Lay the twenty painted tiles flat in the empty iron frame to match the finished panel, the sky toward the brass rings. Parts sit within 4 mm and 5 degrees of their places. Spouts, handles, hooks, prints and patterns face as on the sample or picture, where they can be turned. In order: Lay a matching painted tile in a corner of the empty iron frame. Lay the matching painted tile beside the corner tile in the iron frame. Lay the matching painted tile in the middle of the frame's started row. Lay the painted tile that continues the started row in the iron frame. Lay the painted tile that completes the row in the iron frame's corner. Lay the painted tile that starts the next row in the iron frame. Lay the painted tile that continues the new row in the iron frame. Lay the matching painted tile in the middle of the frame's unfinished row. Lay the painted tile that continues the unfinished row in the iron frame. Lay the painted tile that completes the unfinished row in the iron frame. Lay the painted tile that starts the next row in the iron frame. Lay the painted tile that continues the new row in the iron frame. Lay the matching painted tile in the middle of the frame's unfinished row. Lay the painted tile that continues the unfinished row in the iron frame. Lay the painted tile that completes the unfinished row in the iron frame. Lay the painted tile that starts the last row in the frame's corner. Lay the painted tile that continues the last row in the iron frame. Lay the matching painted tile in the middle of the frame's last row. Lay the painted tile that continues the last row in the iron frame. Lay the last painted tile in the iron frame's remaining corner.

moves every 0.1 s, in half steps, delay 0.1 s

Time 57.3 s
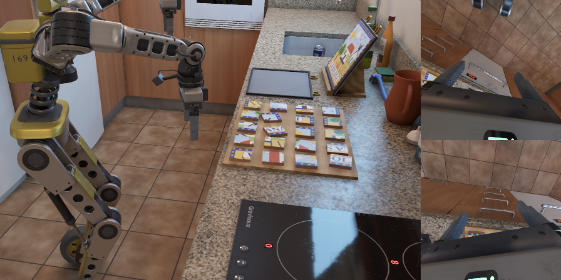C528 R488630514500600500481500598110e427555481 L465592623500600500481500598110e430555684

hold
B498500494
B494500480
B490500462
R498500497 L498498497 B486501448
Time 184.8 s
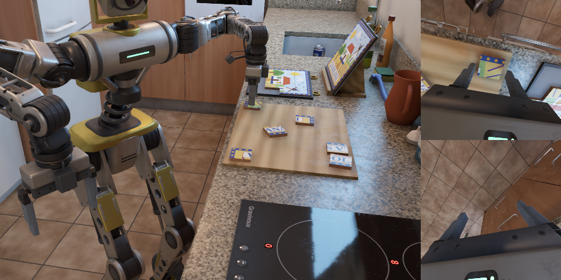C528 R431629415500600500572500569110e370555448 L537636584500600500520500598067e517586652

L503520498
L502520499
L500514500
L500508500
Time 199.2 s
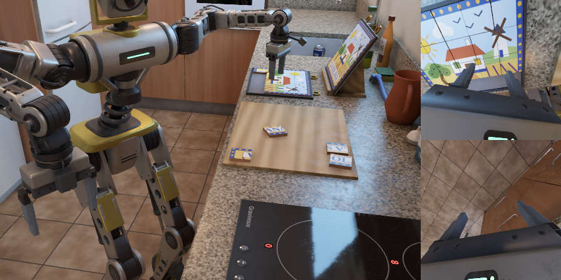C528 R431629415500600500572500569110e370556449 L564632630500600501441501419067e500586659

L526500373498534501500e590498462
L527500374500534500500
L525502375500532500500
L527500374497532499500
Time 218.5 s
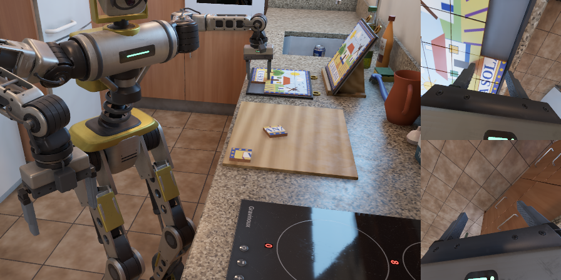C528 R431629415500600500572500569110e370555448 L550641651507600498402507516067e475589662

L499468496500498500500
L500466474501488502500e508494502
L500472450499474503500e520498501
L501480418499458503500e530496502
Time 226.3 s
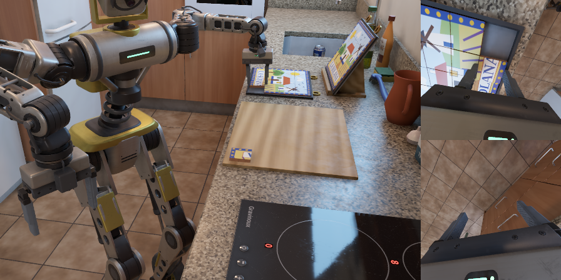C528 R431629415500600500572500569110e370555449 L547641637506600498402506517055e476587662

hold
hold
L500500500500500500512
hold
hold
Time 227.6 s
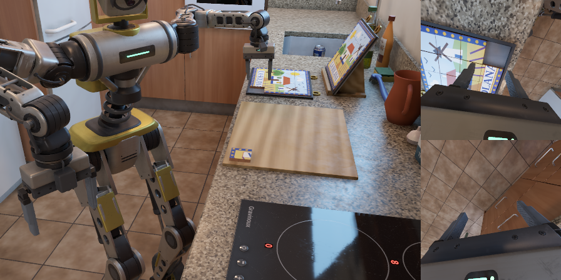C528 R431629415500600500572500569110e370555448 L547633626506600499402506517067e480586662

L497496375499500503500e593496492
L494498375e602498480
L489500375
L488500376
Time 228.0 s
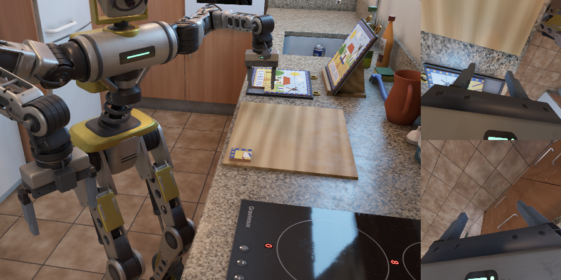C528 R431629415500600500572500569110e370555449 L546632599505600499402505517067e500585659

L485500376499500503500
L485500376
L482500375
L478500376
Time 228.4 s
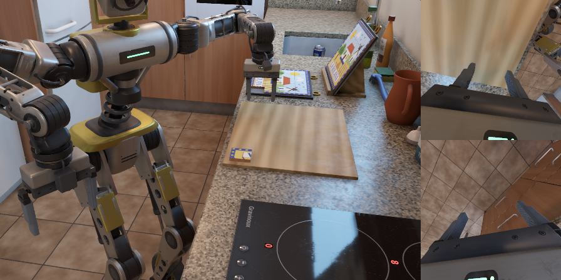C528 R431629415500600500572500569110e370555449 L543632571503600499402503517067e527583645

L476500377499500503500
L473500376e579498369
L470502378e562494365
L466506379500500500500e546498362
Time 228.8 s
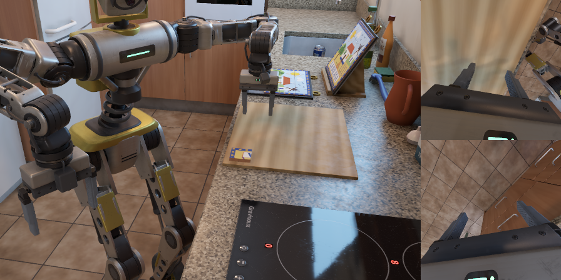C528 R431629415500600500572500569110e370555448 L537632544502600500401502517067e548584618

L464508380499500503500e529504363
L464508380e513504367
L461510382e501502370
L462510391498500501500e490500384
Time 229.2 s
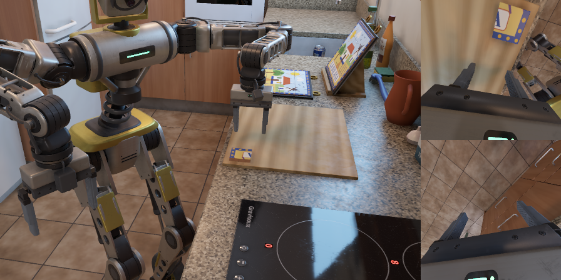C528 R431629415500600500572500569110e370555449 L529634517501600500401501517067e555584588

L467510409
L477508436
L488506464
L496504486
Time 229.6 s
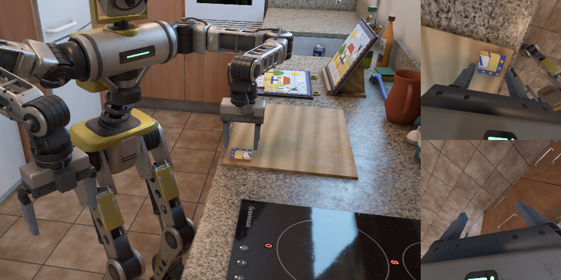C528 R431629415500600500572500569110e370555449 L522636500500600500401500516067e552584566

L498502497
hold
hold
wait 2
L504504499
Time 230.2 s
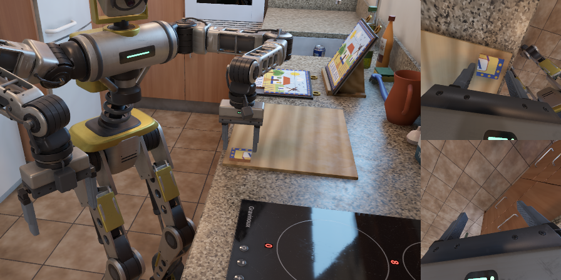C528 R431629415500600500572500569110e370555449 L521636499500600500401500516067e551585564

L506510498501500502500
L504514499
L501514502
L500512500
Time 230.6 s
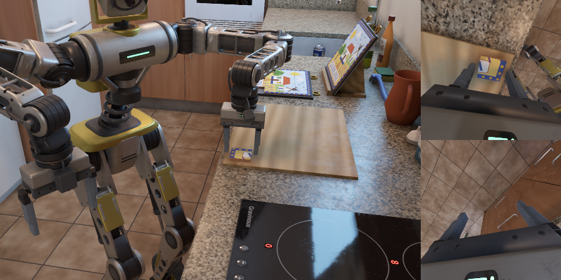C528 R431629415500600500572500569110e370555449 L522639499499600500401499516067e551586565

L500510500
L500506500
hold
hold
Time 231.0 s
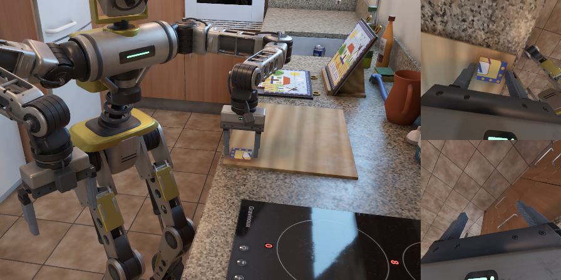C528 R431629415500600500572500569110e370555449 L522640499500600500401500517067e551587565

L500500500500500500481
hold
hold
hold
L500492500
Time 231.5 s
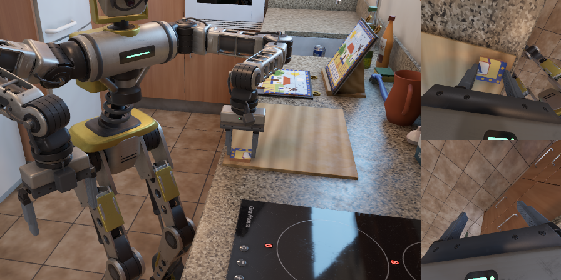C528 R431629415500600500572500569110e370555449 L522640499500600500401500517055e551587565

L500478500
L502470506500498500504
L506474513500496500500
L515480538500486500500
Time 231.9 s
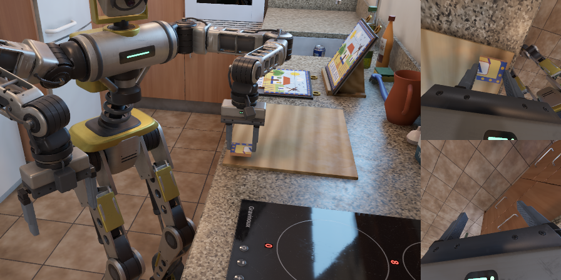C528 R431629415500600500572500569110e370555449 L523636500500600500401500515055e552585565

L529484572501472497500
L539490599501462497500
L543496616500458500500
L540498622502456499500
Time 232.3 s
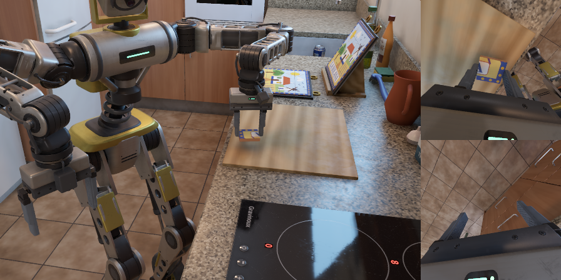C528 R431629415500600500572500569110e370555449 L530633517501600500400501493055e555583580

L537500624502454499500
L533500627502452499500
L532500628502452499500
L527500628503454498500
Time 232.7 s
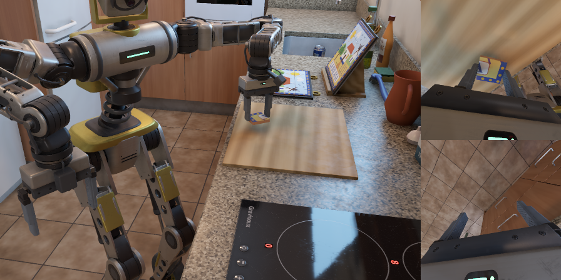C528 R431629415500600500572500569110e370555449 L538633545502600500409502458055e551584611

L524500630504454499500
L521502630503452501500
L517502630502452499500e390498609
L512504631503454498500e383504594
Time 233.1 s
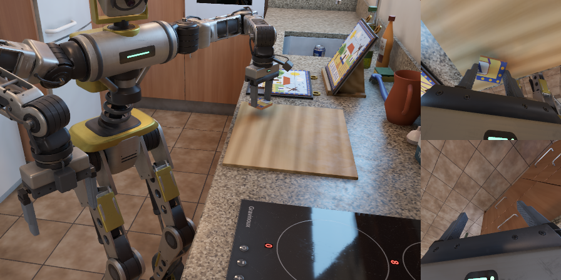C528 R431629415500600500572500569110e370555449 L543633573502600502430503428055e533583640

L509508630503454498500e377504574
L507510630503454501500e377502560
L502510630503454501500e380500543
L500510620503458498500e396500528
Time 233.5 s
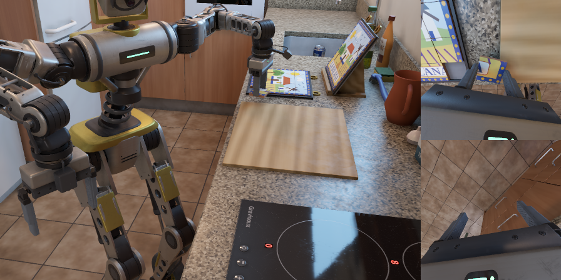C528 R431629415500600500572500569110e370555449 L545635602501600504460504409055e506584658

L497510600503464498500e419500515
L497508572503474501500
L498506540501486502500
L499504517
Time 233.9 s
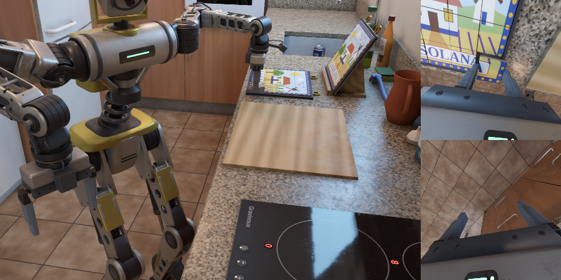C528 R431629415500600500572500569110e370555449 L544637622500600506483506402055e487584662

hold
hold
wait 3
L503500501500498500500
L504504499
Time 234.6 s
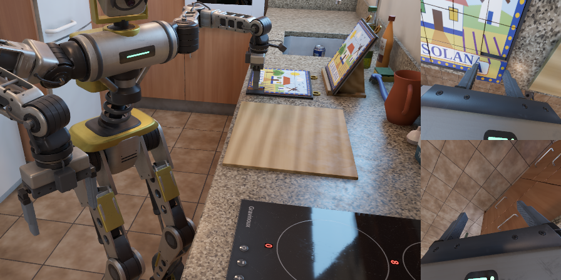C528 R431629415500600500572500569110e370555449 L544637623500600506483506402055e486583662

L504506499
L502508499
L500510500
L500512500
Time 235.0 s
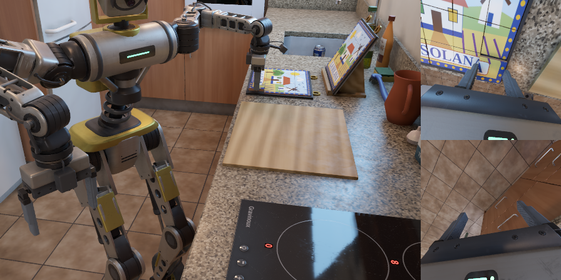C528 R431629415500600500572500569110e370555449 L545639623500600506484506401055e486583662

L501510502
L503506501
L502504499
L500502500
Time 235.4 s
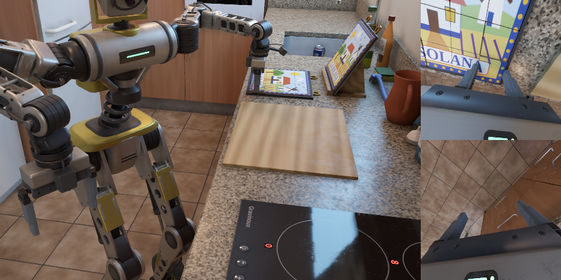C528 R431629415500600500572500569110e370555449 L545641623500600506484506401055e487583662

hold
L500500500499498498500
hold
L500500500500500500500
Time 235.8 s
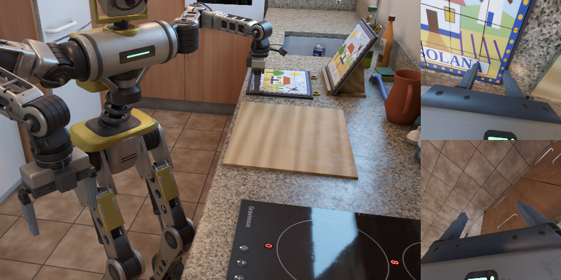C528 R431629415500600500572500569110e370555449 L545641623500600506485506401055e486584662

L500500500500500500525
hold
hold
hold
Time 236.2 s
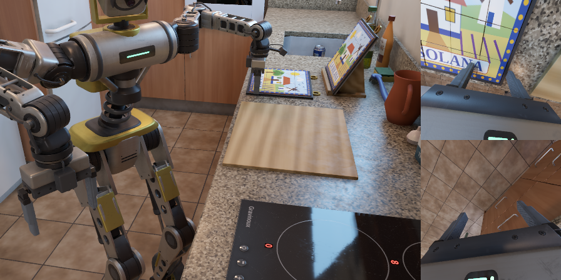C528 R431629415500600500572500569110e370555449 L545641623501600506485506401080e486584662

L500498500
L500488500
L500466500e503502501
Re498500501 L510400501e516494499
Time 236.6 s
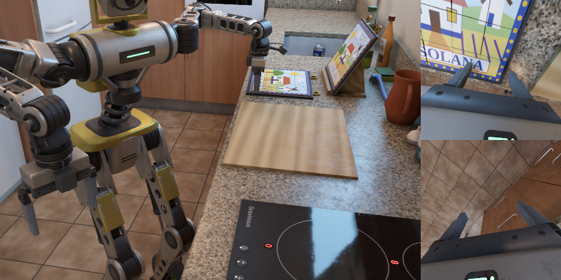C528 R431629415500600500572500569110e370555449 L545639623501600506485506401080e486583662

Re498500501 L522338505e540478495
L547342510498502501500e557442489
L578378513497502502500e564404477
L603428514495500503500e566404469
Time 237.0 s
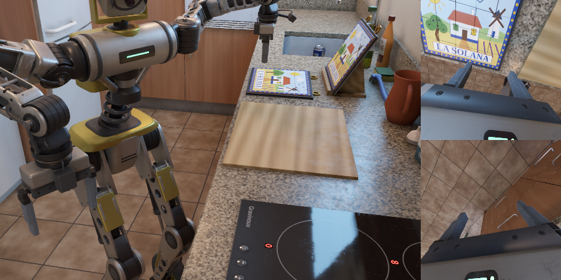C528 R431629415500600500572500569110e370555449 L553609625501600505484505401080e493577661

L613470514496500501500e568426462
L604492515496500498500e564452463
L585498513496500498500e559486470
L555500511497500499500
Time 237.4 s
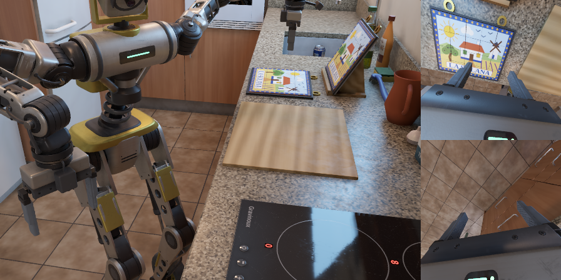C528 R431630415500600500572500569110e370555449 L575602628500600501485501401080e508561653

L529502507
L511502502
hold
hold
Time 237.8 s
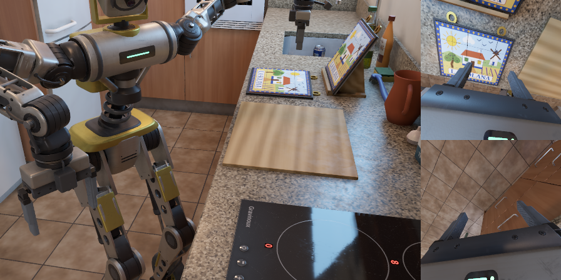C528 R431629415500600500572500569110e370555449 L581602629499600500484500401080e514562650

hold
hold
hold
hold
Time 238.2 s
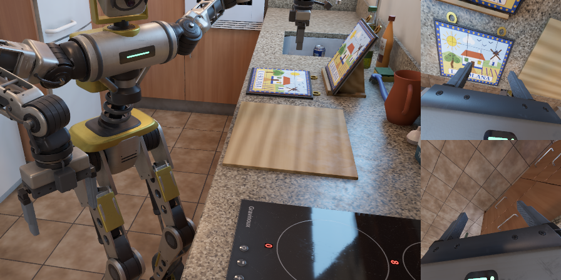C528 R431629415500600500572500569110e370555449 L581602629500600500484500401080e514562650

hold
hold
hold
hold
